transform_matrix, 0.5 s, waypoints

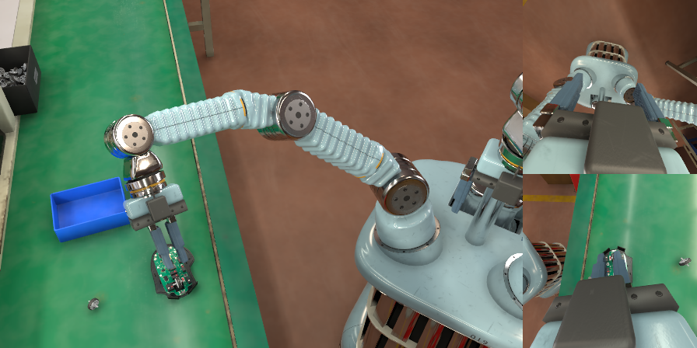R 557 -441 67, 33 58 -74, 87 -50 0, 16. L 312 -2 212, 0 0 -100, 0 -100 0, 94. Camera 913 -32 833, -58 -37 -73, -53 85 -1
right matrix: 0.368 0.869 0.331 0.557 0.645 -0.495 0.582 -0.441 0.670 -0.001 -0.742 0.067; gripper: 0.016
left matrix: 1.000 -0.001 -0.001 0.312 -0.001 -1.000 0.001 -0.002 -0.001 -0.001 -1.000 0.212; gripper: 0.094

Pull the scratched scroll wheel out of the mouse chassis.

right matrix: 0.371 0.866 0.335 0.560 0.643 -0.499 0.581 -0.441 0.670 0.000 -0.742 0.061
left matrix: 1.000 -0.001 -0.001 0.313 -0.001 -1.000 0.001 -0.003 -0.001 -0.001 -1.000 0.212
